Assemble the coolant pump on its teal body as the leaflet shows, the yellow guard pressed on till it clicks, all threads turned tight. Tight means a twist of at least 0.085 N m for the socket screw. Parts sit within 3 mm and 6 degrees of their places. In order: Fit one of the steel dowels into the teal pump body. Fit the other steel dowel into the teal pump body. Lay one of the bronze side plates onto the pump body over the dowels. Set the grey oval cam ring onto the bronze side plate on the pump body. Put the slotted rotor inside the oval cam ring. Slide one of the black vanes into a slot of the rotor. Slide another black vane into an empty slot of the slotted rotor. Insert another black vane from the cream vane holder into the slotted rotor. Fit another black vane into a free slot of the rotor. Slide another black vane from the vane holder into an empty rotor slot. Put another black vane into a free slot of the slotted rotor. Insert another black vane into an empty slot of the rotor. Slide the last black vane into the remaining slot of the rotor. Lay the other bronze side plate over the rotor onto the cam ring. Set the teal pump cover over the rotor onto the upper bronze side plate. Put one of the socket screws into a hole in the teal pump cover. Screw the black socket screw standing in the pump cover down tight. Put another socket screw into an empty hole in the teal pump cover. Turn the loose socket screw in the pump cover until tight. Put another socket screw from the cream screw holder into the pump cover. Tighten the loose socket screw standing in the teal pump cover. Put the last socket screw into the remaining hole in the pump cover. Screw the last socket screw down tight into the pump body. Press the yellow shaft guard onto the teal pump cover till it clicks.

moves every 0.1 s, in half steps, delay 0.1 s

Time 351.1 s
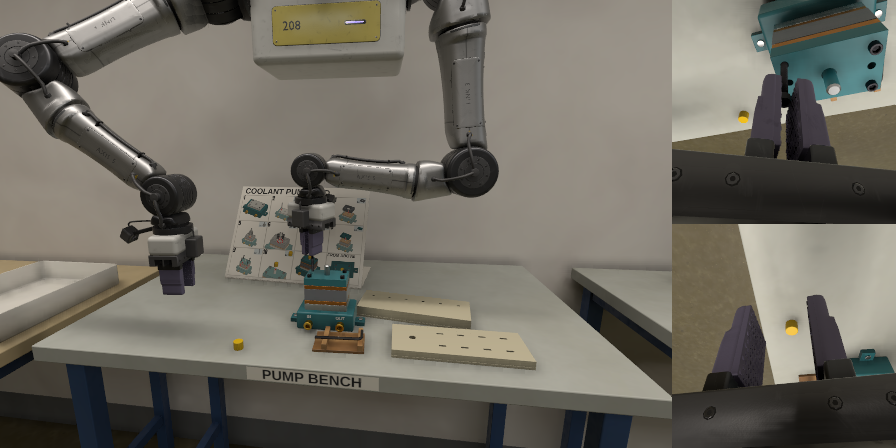C512 R423568409500600500504500600034e363467420 L485560439500600501584500445009e567514433

L500528498
L500526500
L500522500
L500518500
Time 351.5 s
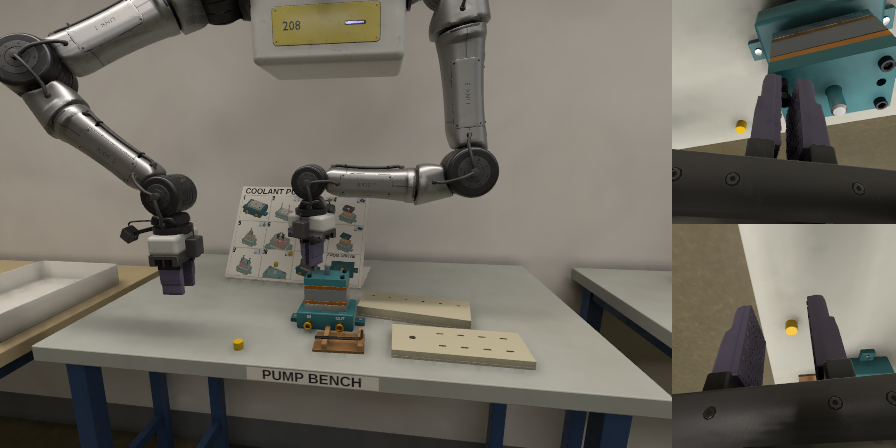C512 R423568409500600500504500600034e363467420 L485566439500600501584500445009e566514433

L500514500
L500510500
L500504500
hold
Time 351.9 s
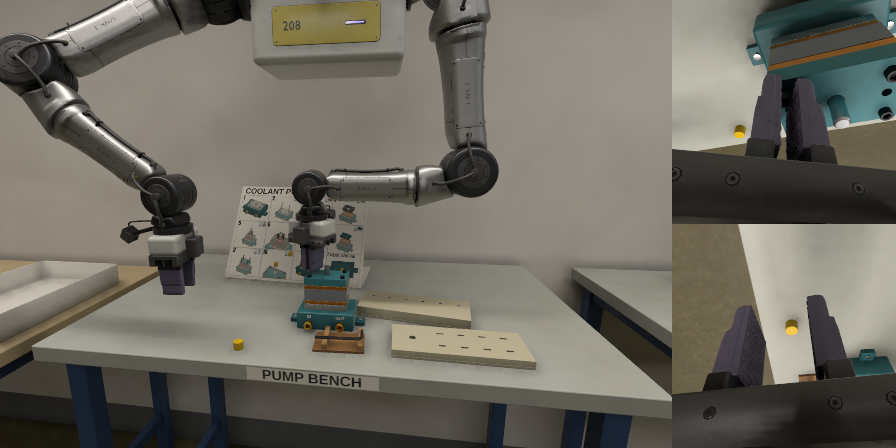C512 R423568409500600500504500600034e363467420 L485568439500600501584500445009e566514433

hold
L500502500500546500500
L500502502500592500500e489492425
L500502500500610502500
L500502500501612502500
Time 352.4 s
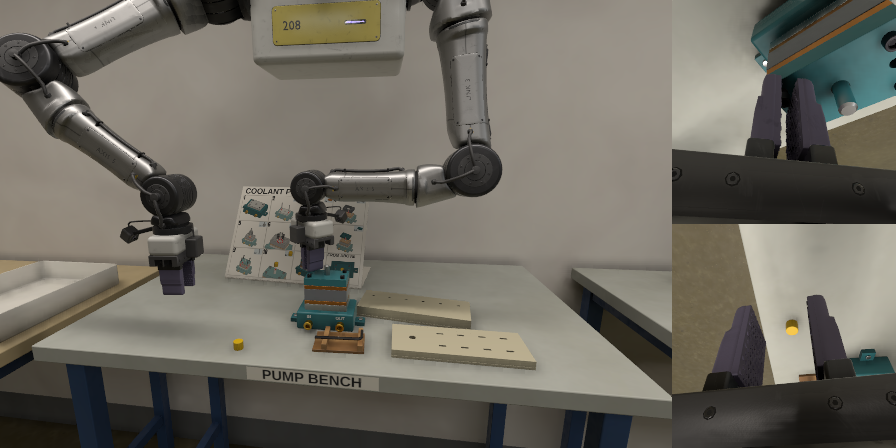C512 R423568409500600500504500600034e363467420 L485568439500600500544500410009e564512421

L500502500500612500500
L500502500500612500500e465478416
L500502500500612500500
L500502500500604500510
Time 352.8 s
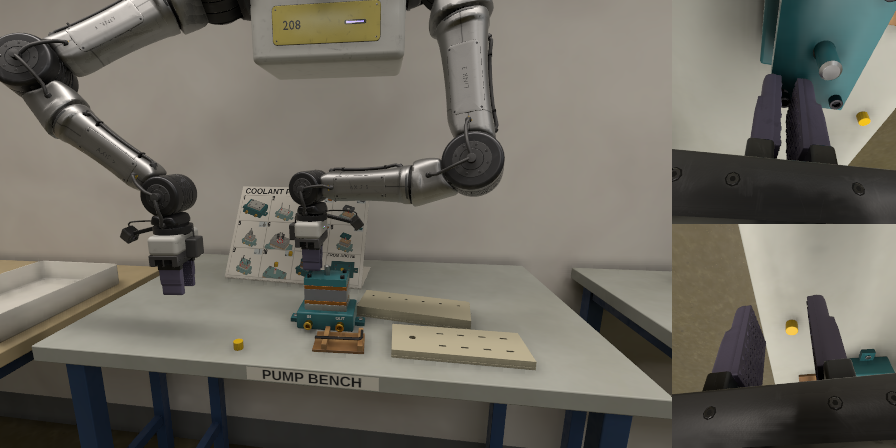C512 R423568409500600500504500600034e363467420 L485568439500600500463500407009e558508404

L500504500500566500504
L500504500500526500500
hold
hold
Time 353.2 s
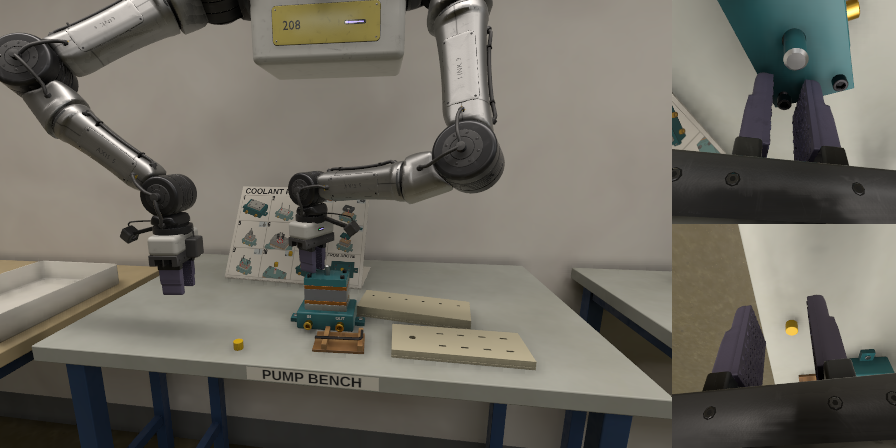C512 R423568409500600500504500600034e363467420 L485568439501600500438501422013e554506399

hold
L498498501
L490500506
L483502512
L482502508500500502500
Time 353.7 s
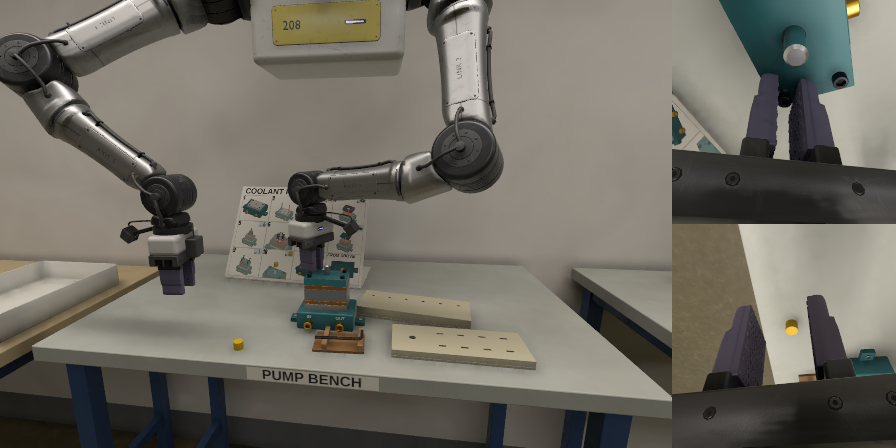C512 R423568409500600500504500600034e363467420 L484568440501600500438501422013e552506400

L488500497
L509500478
L527500465
L533500475
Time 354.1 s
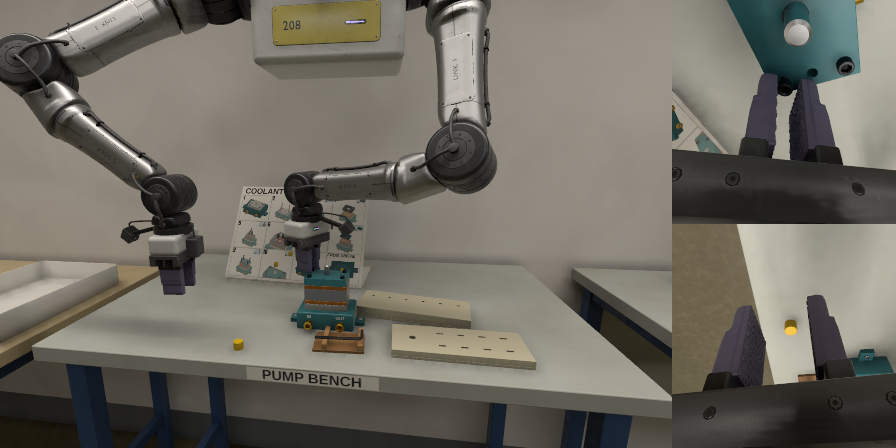C512 R423568410500600500504500600034e363467420 L484569439500600501438501422014e555506398

L521500499
L494500525
L470500538e464510520
L467500525
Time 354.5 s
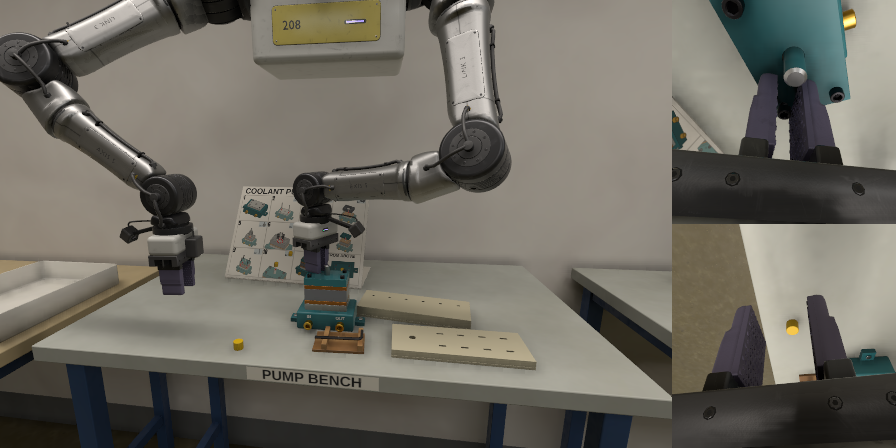C512 R423568409500600500504500600034e363467420 L486569439500600499438499422013e554507400

L480500499
L509500471
L530500462
L533500475
